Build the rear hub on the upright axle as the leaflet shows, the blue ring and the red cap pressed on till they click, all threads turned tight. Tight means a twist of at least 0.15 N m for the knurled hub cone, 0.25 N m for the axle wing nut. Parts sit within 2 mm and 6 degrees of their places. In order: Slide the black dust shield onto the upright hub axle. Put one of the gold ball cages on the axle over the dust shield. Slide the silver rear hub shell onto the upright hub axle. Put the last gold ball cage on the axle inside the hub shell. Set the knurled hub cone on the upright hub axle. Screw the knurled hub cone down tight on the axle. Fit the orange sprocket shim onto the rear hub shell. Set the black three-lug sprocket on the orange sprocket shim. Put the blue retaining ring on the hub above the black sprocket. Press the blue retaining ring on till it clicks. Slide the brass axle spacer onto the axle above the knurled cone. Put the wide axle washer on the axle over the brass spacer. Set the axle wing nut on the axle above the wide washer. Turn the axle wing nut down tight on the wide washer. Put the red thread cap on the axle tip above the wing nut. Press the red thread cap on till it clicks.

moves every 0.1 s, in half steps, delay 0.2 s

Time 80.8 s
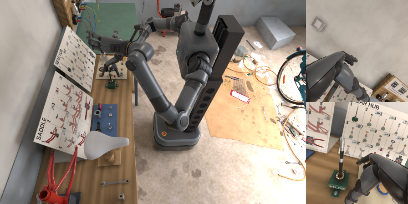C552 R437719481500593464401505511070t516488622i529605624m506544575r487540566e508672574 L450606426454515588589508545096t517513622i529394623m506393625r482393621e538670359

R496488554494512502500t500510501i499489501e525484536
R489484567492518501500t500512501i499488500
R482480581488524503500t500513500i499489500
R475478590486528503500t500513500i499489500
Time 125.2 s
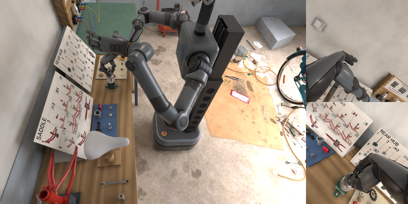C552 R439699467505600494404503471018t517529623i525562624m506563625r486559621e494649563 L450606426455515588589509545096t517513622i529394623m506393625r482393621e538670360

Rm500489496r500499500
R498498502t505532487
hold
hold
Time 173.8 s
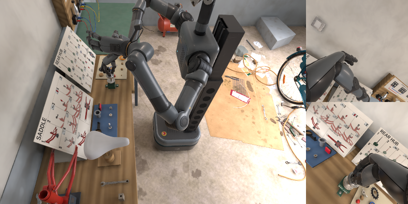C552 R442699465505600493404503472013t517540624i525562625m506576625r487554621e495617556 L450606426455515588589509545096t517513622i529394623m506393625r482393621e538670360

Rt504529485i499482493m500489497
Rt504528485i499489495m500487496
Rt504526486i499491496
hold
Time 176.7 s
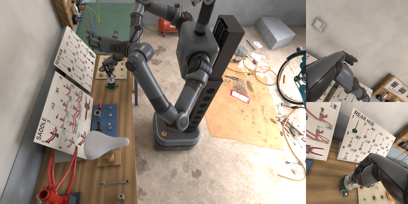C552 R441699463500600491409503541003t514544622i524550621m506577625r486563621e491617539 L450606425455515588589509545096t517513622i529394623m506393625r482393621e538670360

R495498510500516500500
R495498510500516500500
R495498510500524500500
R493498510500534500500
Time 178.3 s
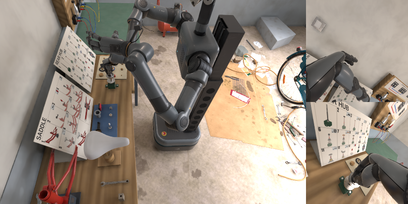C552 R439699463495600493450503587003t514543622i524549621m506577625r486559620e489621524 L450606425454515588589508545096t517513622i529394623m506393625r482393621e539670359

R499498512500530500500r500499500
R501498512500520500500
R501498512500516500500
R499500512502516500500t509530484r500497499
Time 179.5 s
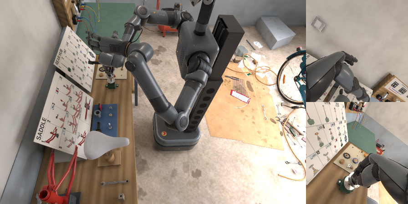C552 R437699464492600497502504600002t514543622i524547620m506576625r486559620e490625512 L450606425455515588589508545096t517513622i529394623m506393625r482393621e539670360

Rm500487496
Rt509530484r500498499
R504498504500500500500r500497499
hold
hold
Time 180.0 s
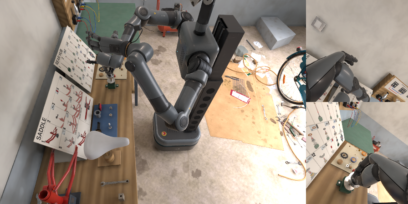C552 R437699464492600498506503600003t514542622i524547620m506576625r486559620e490626510 L450606425455515588589508545096t517513622i529394623m506393625r482393621e538670360

hold
R502498502500500500500
Rt510530484
Rm500486496
Rt509529484i500495498
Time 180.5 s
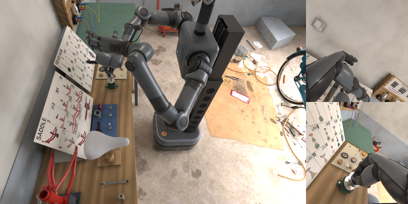C552 R437699464491600497504503600003t513543622i524547620m506577625r486559620e490626510 L450606425455515588589508545096t517513622i529394623m506393625r482393621e538670360

R502500500500500500500i500496498
Rt509528484
R502498502t509527484
Ri500496498
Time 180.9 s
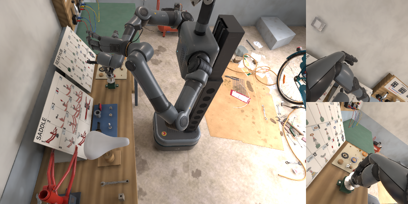C552 R437699464491600497504503600003t514543622i524548620m506577625r486559620e490626510 L450606426455515588589509545096t517513622i529394623m506393625r482393621e538670360

Rt508526485i500497498
Rt504514493i500500499m500492498r500499500
Rt498498499i500503500m500499500r500499500
Rt497496500i500505501m500501500r500501500
Rt498496500i500505502m500502500r500502500
Rt499497500i500504501m500502500r500503500
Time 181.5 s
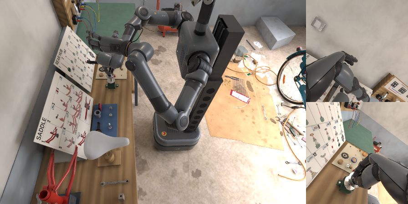C552 R437699464491600497504503600007t512540621i524550620m506578625r486559620e490626510 L450606426455515588589509545096t517513622i529394623m506393625r482393621e538670360

Ri500503501m500503500r500503500
Rt502488501i501514503m500507500r499510500
Rt503480502i502524504m500512500r498517500
Rt504478502i503531503m500512500r499514501
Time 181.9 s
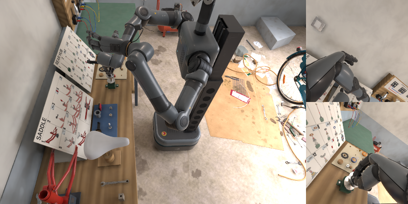C552 R437699464491600497504503600017t511535622i524556621m506582625r486564620e490626510 L450606426455515588589509545096t517513622i529394623m506393625r482393621e538670360

Ri502523501m500507499r499511501
R500500500t502492500i501507500m500501499
Ri500497500m500497500
Rt501499500m500496500
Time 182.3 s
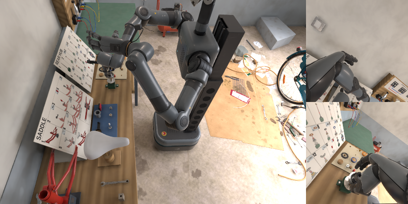C552 R437699464491600497504503600058t515514623i527585624m506593625r484580621e490626510 L450606426455515588589509545096t517513622i529394623m506393625r482393621e539670360

Rt501500500i500497500m500496500
Rm500496500
Rm500496500
Rm500495500
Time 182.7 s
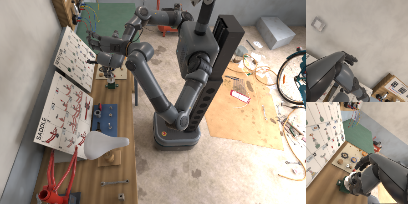C552 R437699464491600497504503600055t516513623i527580625m506588625r484581621e490626510 L450606426455515588589509545096t517513622i529394623m506393625r482393621e538670360

Rm500495500
Rm500495500
R500500502500504500500
R500500502500506498500
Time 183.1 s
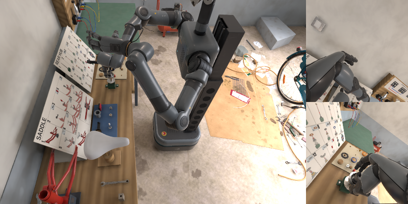C552 R437699464491600497504503600051t517513623i527580625m506582625r484581621e490626510 L450606426455515588589509545096t517513622i529394623m506393625r482393621e538670360

hold
hold
hold
R504498506
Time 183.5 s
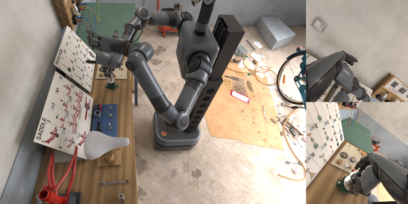C552 R437699464492600498507503600051t517513623i527580625m506580625r484581621e490626510 L450606426455515588589509545096t517513622i529394623m506393625r482393621e538670360

R505496510e502482506
R503496508e506476500
R502492502e504484494
R500482500e509478493
R500466500e512466495
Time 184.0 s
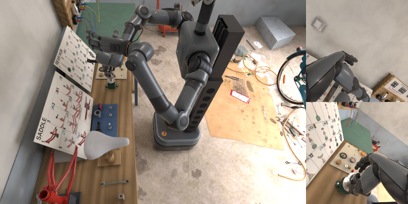C552 R438698466492600498507503600050t517513623i527580625m506580625r484581621e491623510 L450605426455515588589509545096t517513622i529394623m506393625r482393621e538670360

R500448502500498502500e516452497
R502440504500496504500e518446499
R502458504500496502500e516460501
hold
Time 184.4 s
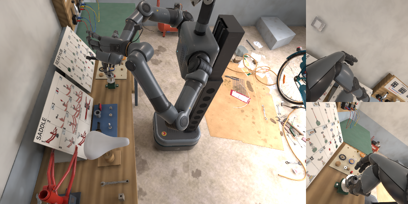C552 R437690466491600497506503600050t517513623i527580625m506580625r484581621e494614509 L450606426455515588589509545096t517513622i529394623m506393625r482393621e538670360

hold
hold
L500500500
hold
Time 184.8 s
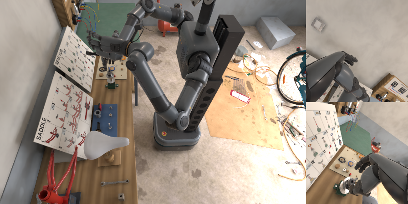C552 R437687466491600497504503600050t517513623i527580625m506580625r484581621e495612509 L450606426455515588589509545096t517513622i529394623m506393625r482393621e539670360

Rt500497501i500503501m500495498r500499500
Rt500489501i501512501m500482489r501485495
Rt500481500i502518501m500470472r503466478
Rt501478498i502518499m500470459r502464459
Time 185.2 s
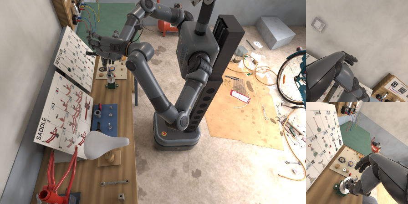C552 R438686466491600497504503600052t517511624i527582625m506577623r484580621e495612509 L450605426455515588589509545096t517513622i529394623m506393625r482393621e539670359

Ri501513498m500484466r501478456
Rt500492498m500494479r500492471
hold
Rm500499496r500499494
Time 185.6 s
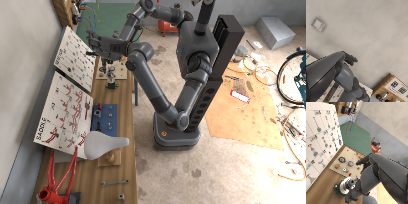C552 R438687466491600497504503600069t517489622i529603624m506545581r487541576e495612509 L450606426455515588589509545096t517513622i529394623m506393625r482393621e539670359

Rr500500496
R506500502t500510501i499492501
R518498503498498502500t500516502i499486501
R525500514498494504500t500516501i499486501
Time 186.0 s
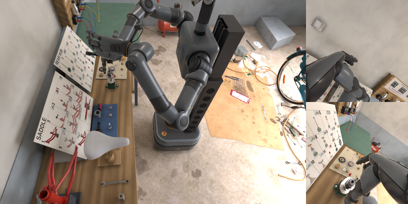C552 R438687466491600497504503600070t517488622i529605624m506544575r487540567e495611510 L450606426455515588589509545096t517513622i529394623m506393625r482393621e539670359

R527510536498490506500t500506500i499489500
R527520560495484508500t500505500i500495500
R524530580493478512500t500501500i500501500
R523536592493476513500t500508500i500496500m500500499r500500499e519458590 L500500504
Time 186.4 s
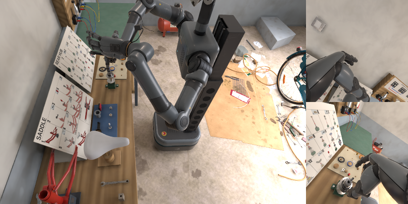C552 R443688471487599495498505600046t517503623i527588625m506544575r487540567e496605520 L450606425455515588589509545096t517513622i529394623m506393625r482393621e539670359

R523538592493476512500t500501500i500499500m500500501r500501500e545430544
R522538584493474510500t500505500i500495500m500500499r500500499e582394456
R518532578493476510500t500499500i500500499m500500501r500500501e610394378 L502498494
R508512559495486508500i500501500e584438394
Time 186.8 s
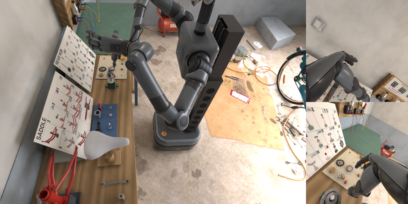C552 R447696490480597486480510597040t517508624i527585625m506544575r487540566e505589527 L450606426455516588589509545096t517513622i529394623m506393625r482393621e538670360

R500498528i500501500e536480455
Re505498490
R496504504 L495502508
R498502502m500500499e493504512
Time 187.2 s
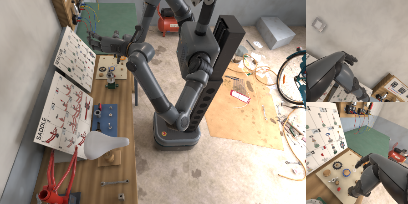C552 R449699499477595482470511595041t517508624i527586625m506544575r487540567e517581513 L451605425454515588589509545096t517513622i529394623m506393625r482393621e539670359

R502498498e493502512 L502500498
Re503500492
R500500498
L500500500
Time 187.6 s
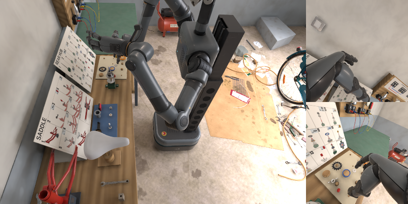C552 R448699499477596482471511595041t517507624i527585625m506544575r487540567e516581514 L450605426455515588589509545096t517513622i529394623m506393625r482393621e539670360

hold
hold
R502504498500498500500e495502510
R502512496498492496500e486506523
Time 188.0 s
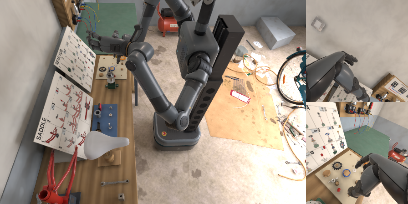C552 R448699499477596482471511595041t517507624i527585625m506544575r487540567e516581513 L450606426455515588589509545096t517513622i529394623m506393625r482393621e539670359

R502520494494488494500e477510540
R503526492491484491500e470516556
R503528492489480491500e464524571
R503530490487478493500e463532587
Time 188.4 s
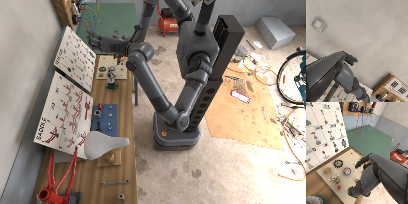C552 R449702498481596478465514593041t517507624i527585625m506544575r487540567e512584521 L450606425455515588589509545096t517513622i529394623m506393625r482393621e539670359

R500528494484476497500e466542602
R498526500482476499500e471550612
R493520508482476503500e481558617
R488516519481478509500e495566622
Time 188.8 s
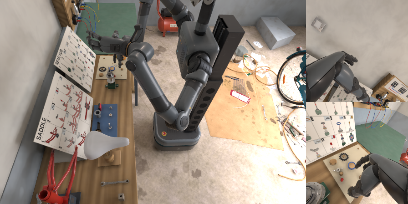C552 R449708496490594466451525584041t517507624i527585625m506544575r487540567e504592542 L450606425455515588589509545096t517513622i529394623m506393625r482393621e539670359

R486510531483482513500e511570621
R485504545487486517500e525570618
R483498559490490519500e538566609
R487496567494494522500e549560598
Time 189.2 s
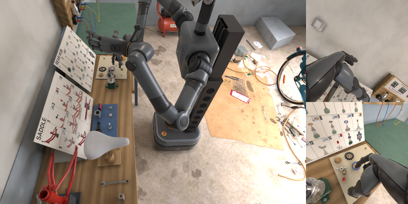C552 R446710500490588454437530572041t517507624i527585625m506544575r487540567e506606567 L450606425455515588589509545096t517513622i529394623m506393625r482393621e539670359

R488494573498496524500e556554585
R492494574502498522500e559544571
R496492572505500518500e558536559
R499492564507500517500e551526544
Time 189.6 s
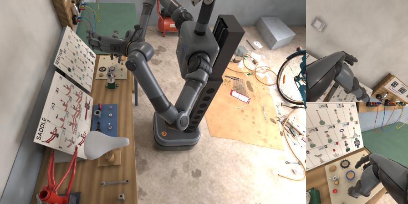C552 R443709515478585452430521568041t517507624i527585625m506544575r487540567e517617585 L450606426455515588589509545096t517513622i529394623m506393625r482393621e539670359

R502494552507500515500e542518531
R503496536505500510500e531512520
R503498518e517506511
R500500506
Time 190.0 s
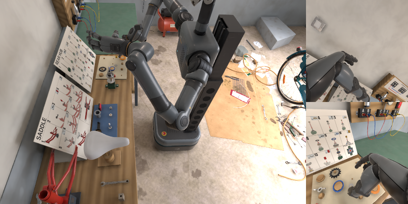C552 R442707528468584456428509569041t517507624i527585625m506544575r487540567e527622592 L450606426455515588589509545096t517513622i529394623m506393625r482393621e539670360

hold
hold
hold
hold
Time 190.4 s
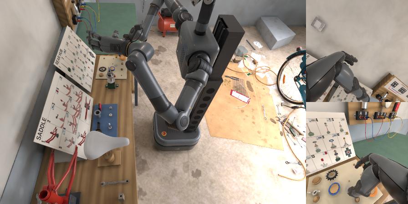C552 R442707530467584456428508569041t517507624i527585625m506544575r487540567e527622593 L450606426455515588589509545096t517513622i529394623m506393625r482393621e539670360

Re506516506
Re511530513
R502500500e513534515
Re511530513
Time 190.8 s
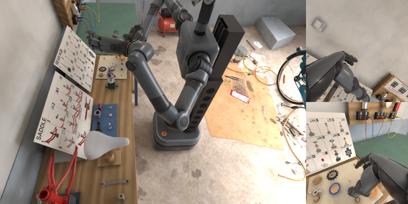C552 R442707529467584456428508569041t517507624i527585625m506544575r487540567e528625594 L450606425455515588589509545096t517513622i529394623m506393625r482393621e539670359

Re511532511
Re511532511
Re511536509
Re510534507
